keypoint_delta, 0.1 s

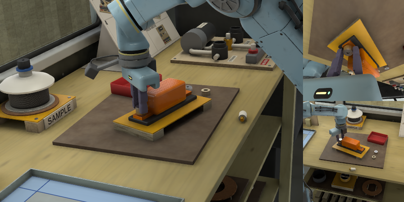R -55 401 979, -1 100 0, -43 -1 90, 25. Camera 1331, -2 38 93, 100 6 0

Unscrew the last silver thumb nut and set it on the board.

R500500497503500510495500490
